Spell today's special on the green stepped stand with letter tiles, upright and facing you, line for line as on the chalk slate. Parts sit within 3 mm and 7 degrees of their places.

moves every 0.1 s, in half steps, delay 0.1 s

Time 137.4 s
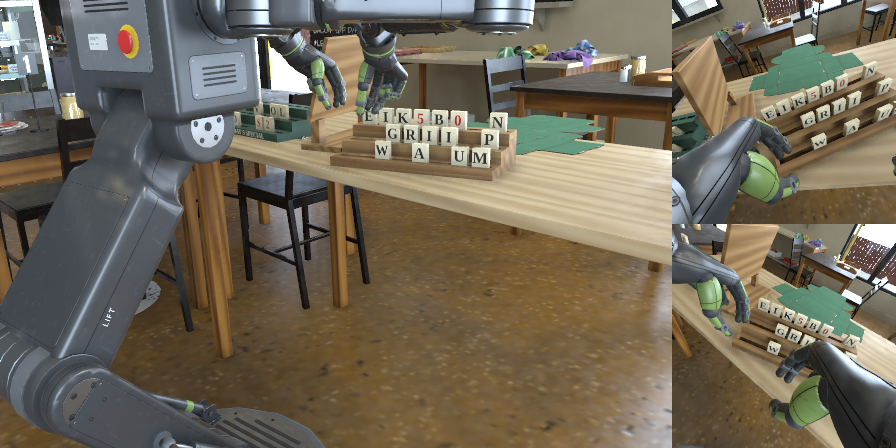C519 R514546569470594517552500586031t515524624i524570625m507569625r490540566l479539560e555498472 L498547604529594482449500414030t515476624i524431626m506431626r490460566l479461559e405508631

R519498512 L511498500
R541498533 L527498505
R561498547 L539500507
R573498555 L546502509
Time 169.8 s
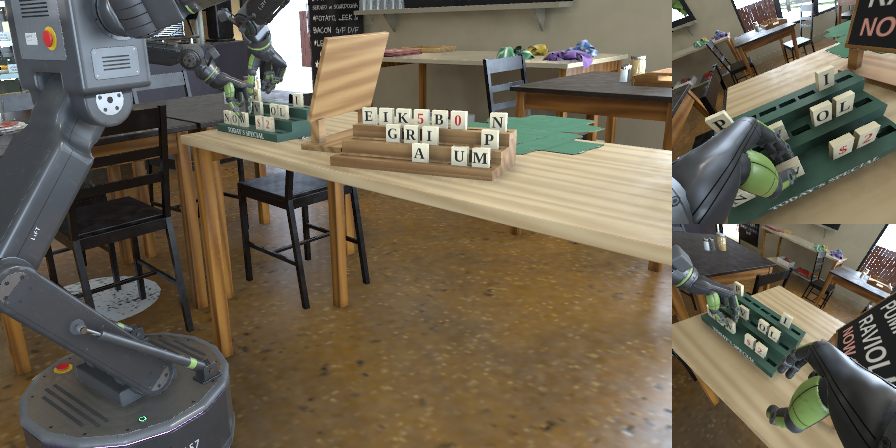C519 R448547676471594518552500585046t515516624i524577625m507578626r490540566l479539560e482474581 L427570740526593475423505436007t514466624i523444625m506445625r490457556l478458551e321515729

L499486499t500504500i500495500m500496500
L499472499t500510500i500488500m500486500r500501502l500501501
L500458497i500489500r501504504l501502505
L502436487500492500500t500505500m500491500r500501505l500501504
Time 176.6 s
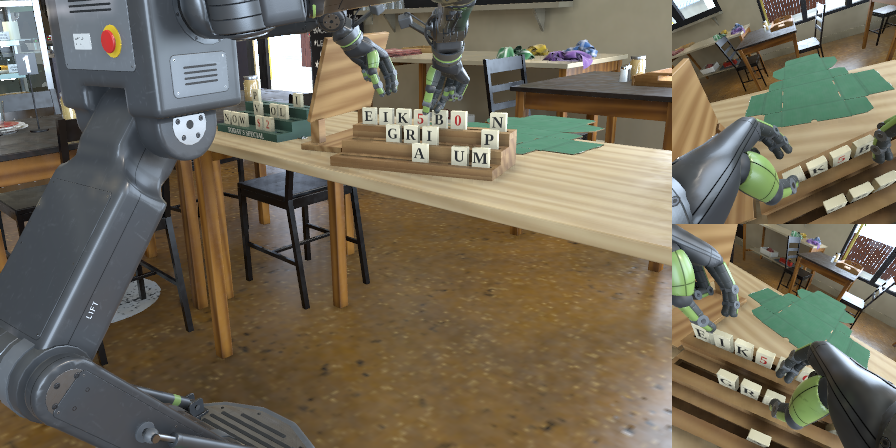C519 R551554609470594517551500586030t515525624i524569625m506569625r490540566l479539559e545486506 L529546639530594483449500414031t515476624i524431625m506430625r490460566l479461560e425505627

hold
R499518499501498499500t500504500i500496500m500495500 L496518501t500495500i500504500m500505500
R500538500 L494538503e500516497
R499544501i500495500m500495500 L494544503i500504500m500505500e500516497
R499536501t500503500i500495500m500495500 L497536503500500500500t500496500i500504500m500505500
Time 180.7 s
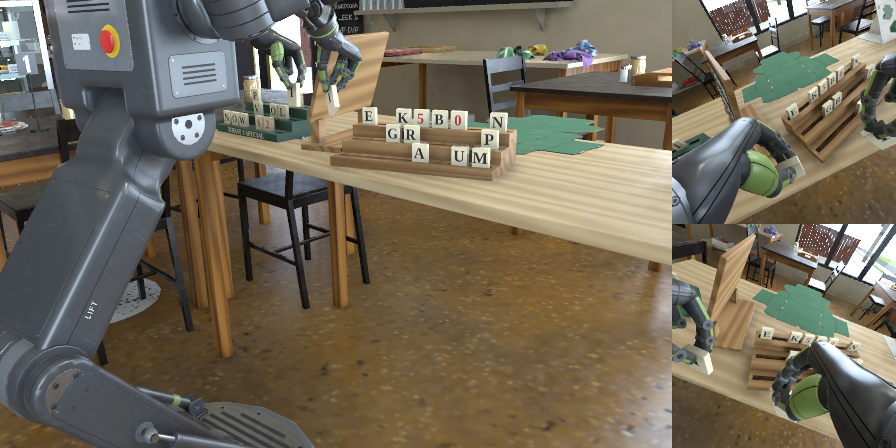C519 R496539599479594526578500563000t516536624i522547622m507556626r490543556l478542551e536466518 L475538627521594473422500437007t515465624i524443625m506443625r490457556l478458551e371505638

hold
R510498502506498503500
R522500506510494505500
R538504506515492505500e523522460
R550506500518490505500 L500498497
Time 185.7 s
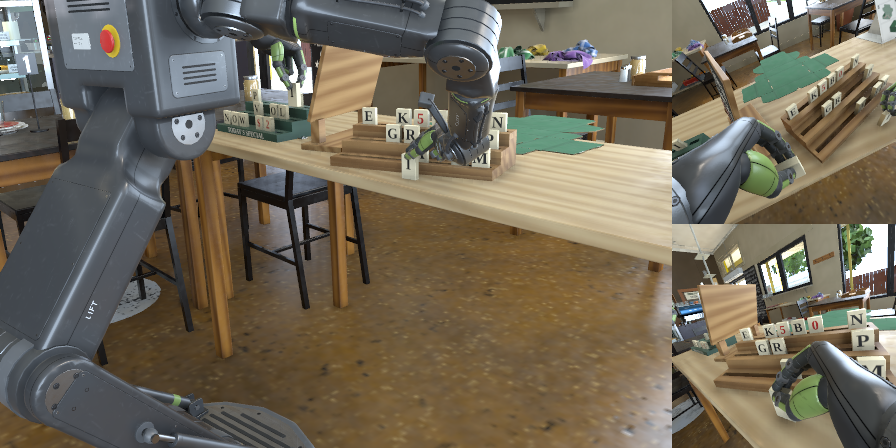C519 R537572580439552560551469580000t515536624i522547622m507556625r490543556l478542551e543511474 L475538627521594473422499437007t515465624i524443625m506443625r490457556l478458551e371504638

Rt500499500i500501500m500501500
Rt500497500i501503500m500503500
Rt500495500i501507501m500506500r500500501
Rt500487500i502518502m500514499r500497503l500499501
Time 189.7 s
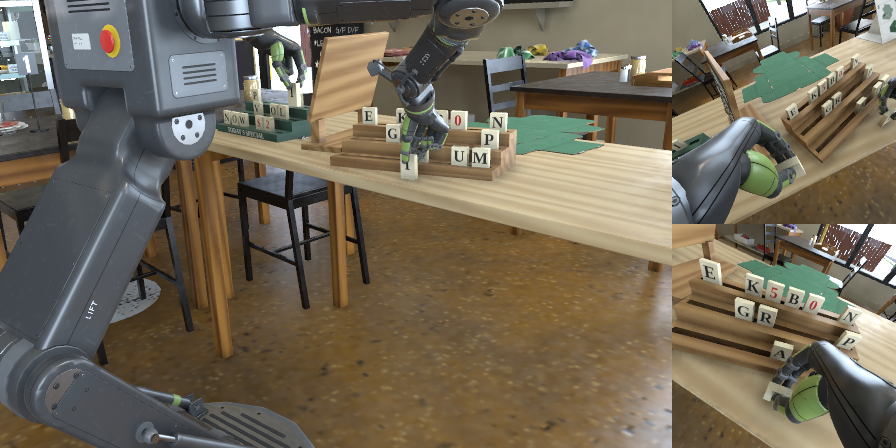C519 R537574581474594522565501576009t515532624i524555625m506557625r490540566l478539559e547495484 L475538627521594473422499437007t515465624i524443625m506443625r490457556l478458551e371504638

R497466500t502519494m500494497r500500497l501501497
R499454499i498491497m500493497r500500497
R499442499i498490497l500500498
R496434501t502516494r500500497l500500498e496462496
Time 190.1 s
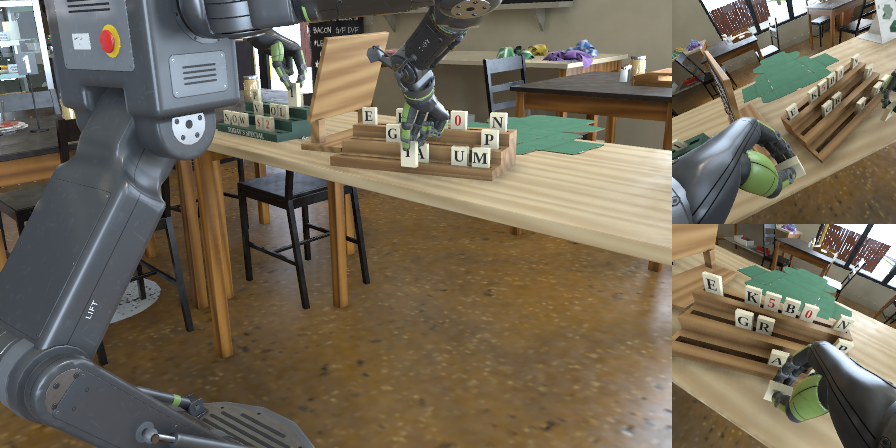C519 R537566581474594522565500576007t515535624i524556625m507558625r490540562l479540556e546491482 L475538627521594473422499437007t515465624i524443625m506443625r490457556l478458551e371504638

R486422505500504500500
R471414510500508500500m499492496r500500497l500501498
R450420522500508500500
R427432533500510500500r500501497l500501498 L499498499
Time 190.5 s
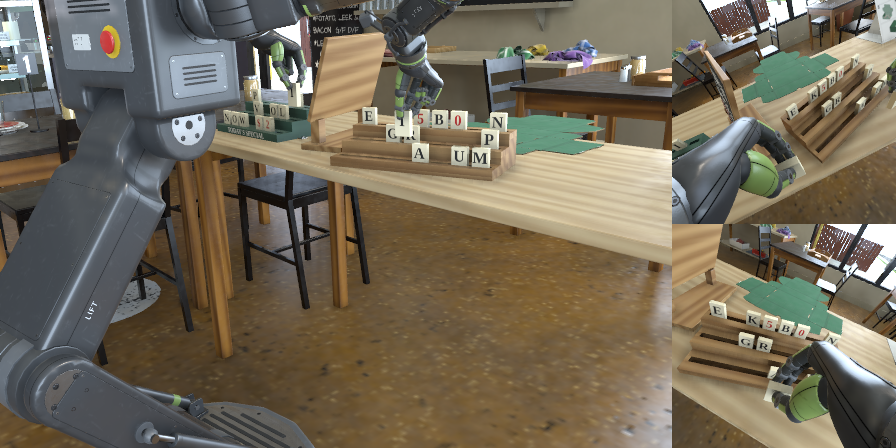C519 R533550583475594523568500573007t515535624i524555626m507558625r490540559l479540554e545484480 L475538627521594473422499437007t515465624i524443625m506443625r490457556l478458551e371505638

R414450539500510500500e496462572
R407466543500510500500
R402476545500510500500r499501499l500501498
R402484542500510500500
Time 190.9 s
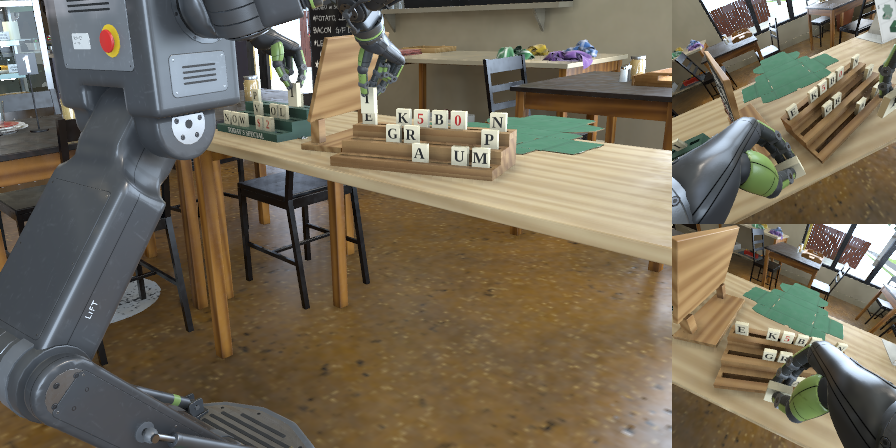C519 R514540592477594525574500567007t515534624i524555626m507558625r490541557l478541552e544476495 L475538627521594473422499437007t515465624i524443625m506443625r490457556l478458551e371504638

R412490538500508500500 L500498497
R430496530500506500500r500502499 L500498497500500497500
R461498517500504500500e480490549
R487498504 L499498496500500500500
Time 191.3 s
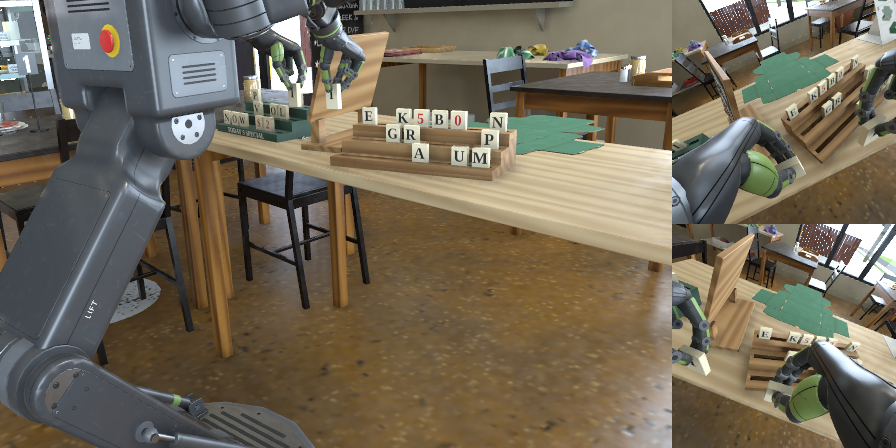C519 R497539600478594526577500563007t515534624i524555626m507558625r490543556l478542551e539473516 L475539627522594473422500437007t515465624i524443625m506443625r490457556l478458551e371505638

hold
R502498496
hold
hold
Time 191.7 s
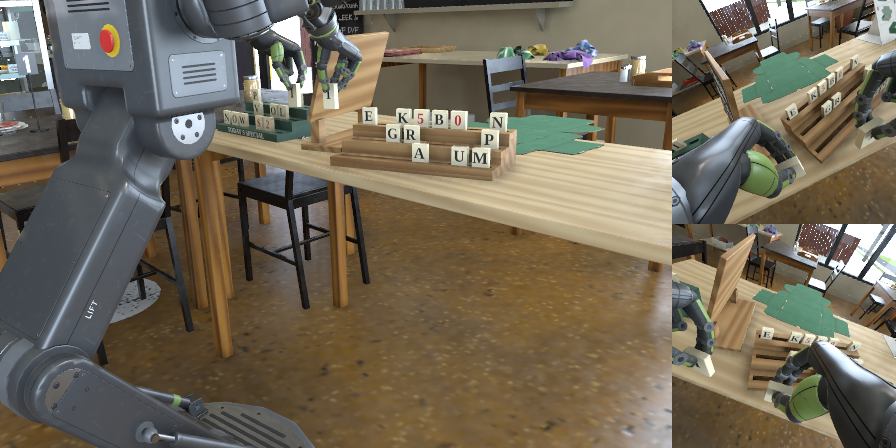C519 R496539600479594526578500563007t515534624i524555626m507558625r490543555l478542550e538472518 L475539627522594473422500437007t515465624i524443625m506443625r490457556l478458551e370505638

B501502500
B503509501
B507519501
B511529502
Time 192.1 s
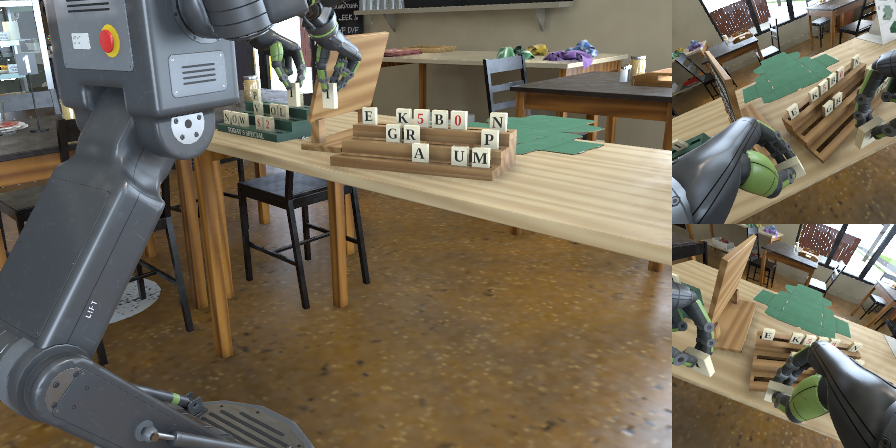C519 R496538601478594526578500563007t515534624i524555626m507558625r490543555l478542550e538472519 L474538628521594474422500437007t515465624i524443625m506443625r490457556l478458551e370505639

B514537503
B516545503
B519551503
B521555504
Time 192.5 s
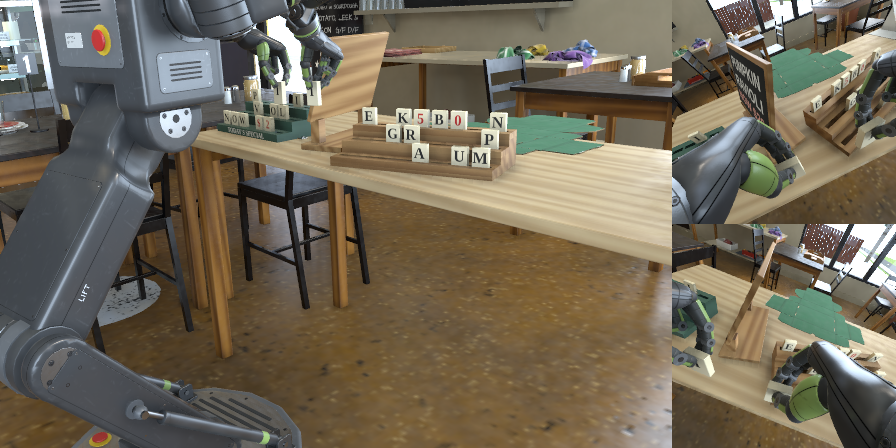C519 R485539619478594526577500564007t515534624i524555626m507558625r490543555l478542550e529472535 L463539646522594473423500436007t515465624i524443625m506443625r490457556l478458551e360505653

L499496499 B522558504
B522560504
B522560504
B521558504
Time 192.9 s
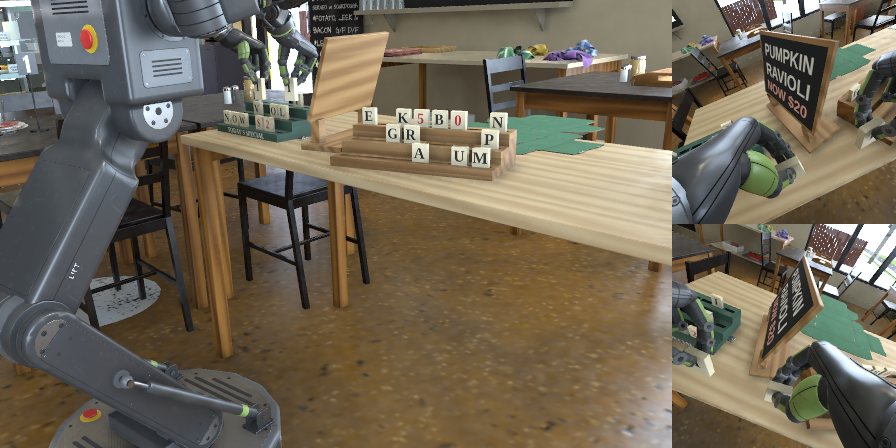C519 R470539644478594526576500565007t515534624i524555626m507558625r490543555l478542550e516472559 L448538670522594474424500436007t515465624i524443625m506443625r490457556l478458551e345505676

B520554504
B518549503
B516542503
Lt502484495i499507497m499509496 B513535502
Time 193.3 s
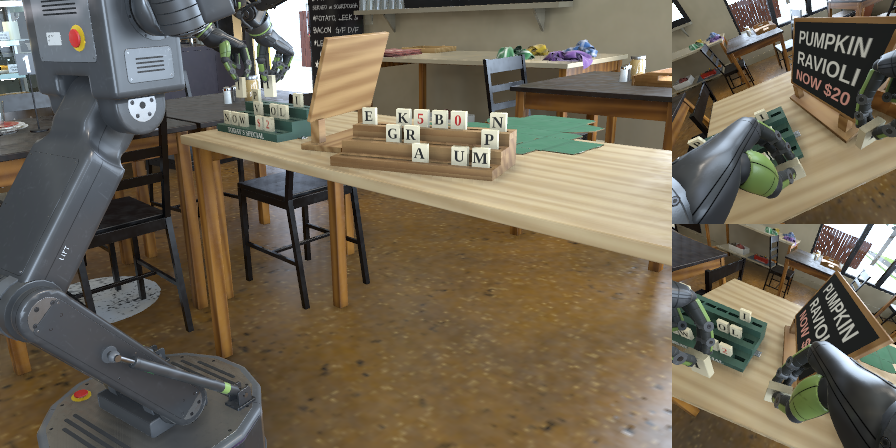C519 R456539666478594525576500565007t515534624i524555626m507558625r490543555l478542550e502472582 L433539692523594474424500435000t515459622i523447623m506447624r490457556l478458551e330505697

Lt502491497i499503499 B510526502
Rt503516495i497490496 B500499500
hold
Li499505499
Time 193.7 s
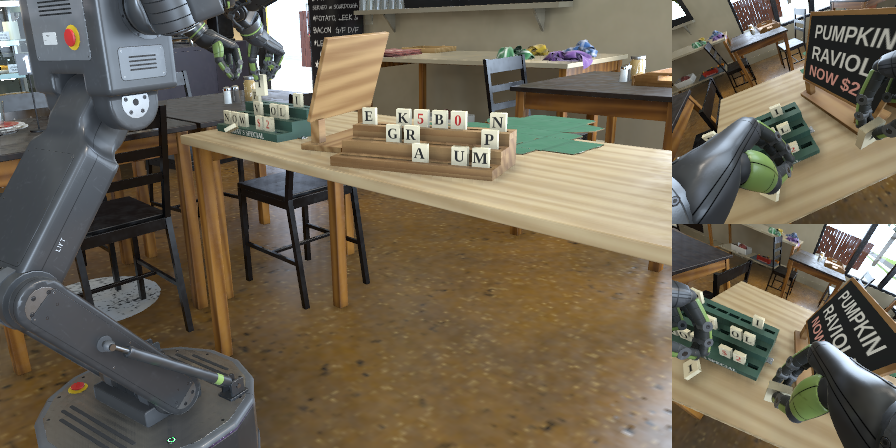C519 R451539674478595524575500566007t515534624i524555626m507557625r490543555l478542550e497472591 L428539700523593473425500434000t515456621i523447623m505449623r490457556l478458551e325505706

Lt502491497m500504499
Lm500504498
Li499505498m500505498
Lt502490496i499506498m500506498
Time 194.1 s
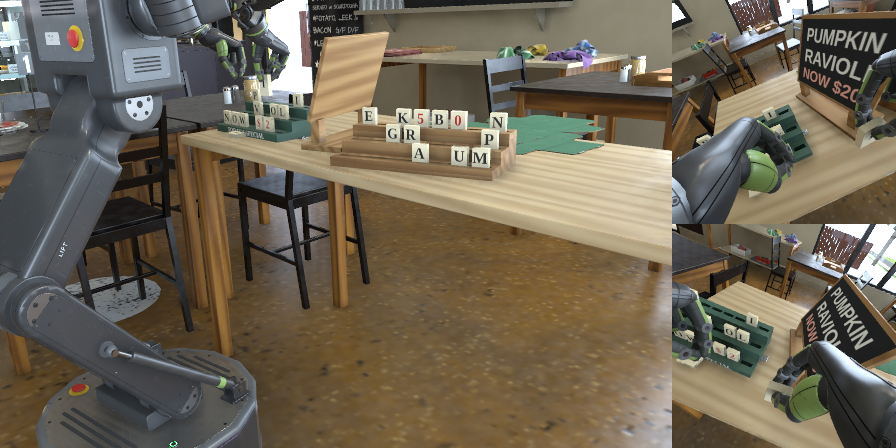C519 R453539671478594525575500566007t515534624i523555626m507557624r490543555l478542550e498472590 L431539697522594474424500434000t515455622i523447624m505449623r490457556l478458551e326505704

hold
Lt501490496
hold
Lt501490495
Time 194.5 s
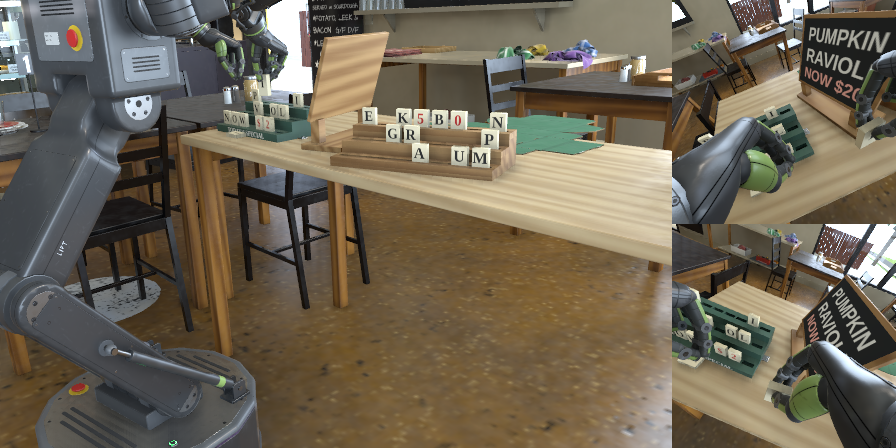C519 R453538670478594525575500566007t515534624i523555626m507557624r490543555l478542550e498472590 L430538697523594474424500435000t515456622i523448624m506450624r490457556l478458551e326505704

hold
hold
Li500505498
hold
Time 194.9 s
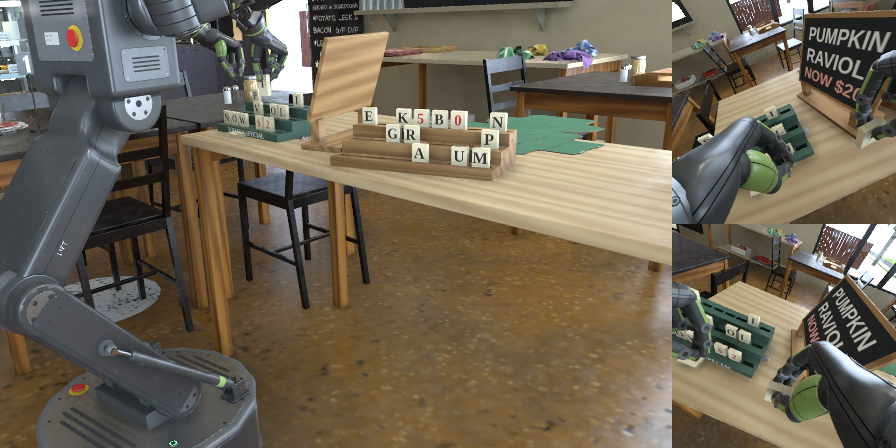C519 R453539671478594525575500566007t515534624i523555626m507557624r490543555l478542550e498472590 L430538697523594474424500434000t515456621i523448624m506450624r490457556l478458551e326505704

Lt499509503i501496502m500497502r500501502l500501502
Lt499505503i501500502m500498502r500503511l501503509 B502506499
Rm499494497 Lt499504502r500503510 B505518497
Lt499499501i500503500 B508532495
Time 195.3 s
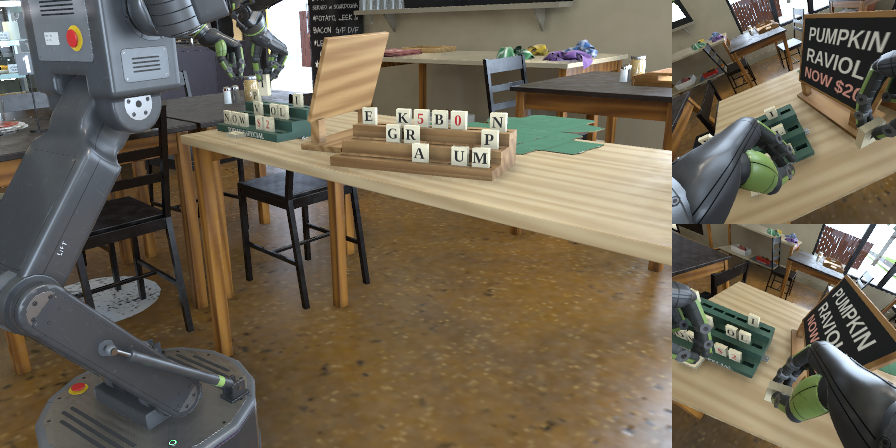C519 R453538671477594526576500566007t515534624i523555626m507557624r490543555l478542550e497472590 L430538698522594474424500435000t515461624i525446627m506448625r490459562l479461556e325505705

Lt500497500i499502499m500501500 B510540494
Lt500498500i499501499 B511541495
Lt501494497i499504498m500504498r500500499l500500499 B509534496
Lt502488495i498507497m500508496r500500497l500500497 B505521497
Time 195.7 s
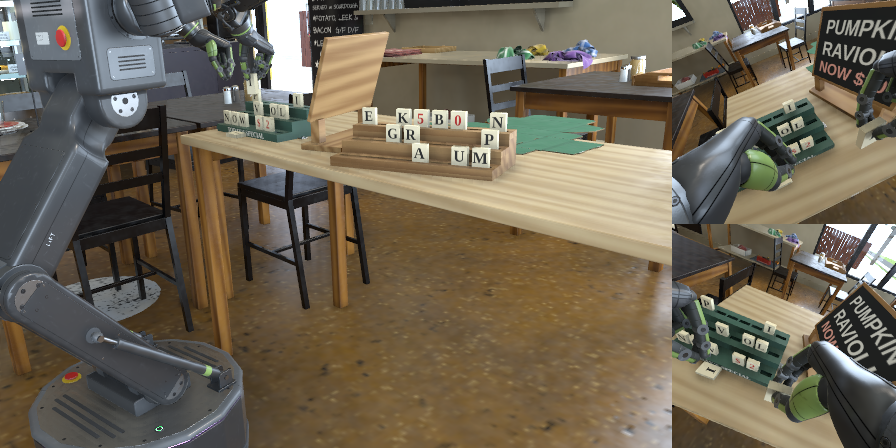C519 R442539686478594525577500564007t515534624i523555626m506557624r490543555l478542550e487472602 L420539713522594473423500436000t514459624i524449625m506448626r490460566l479461560e317505718

Lt502483493i497509496m499509495l501500497
Lt501491497i498505498m500505497r500500497l501499497
Lt500501500i500501500m500501500r500500497l501499497
Lt500501500
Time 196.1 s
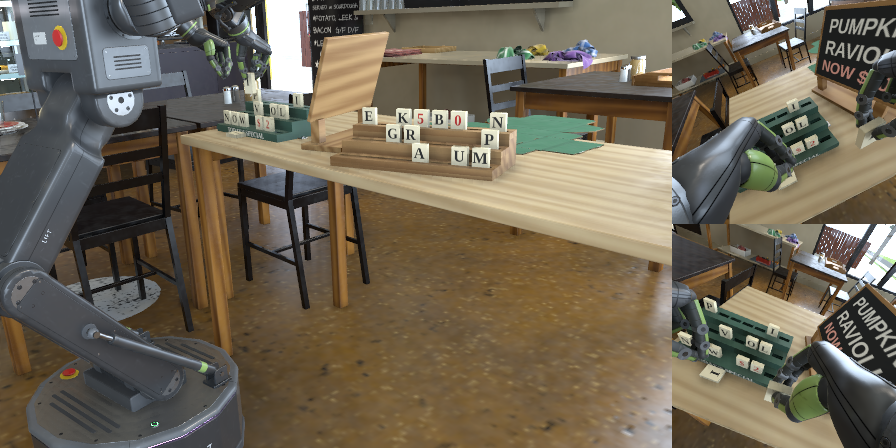C519 R442538686478594526577500564007t515534624i523555626m506557624r490543555l478542550e485472604 L420538713522594474423500436000t514457623i523450625m506450625r490460562l479461556e315505723

Li500501500m500501500r500499498l500499498
hold
hold
Ll500500501
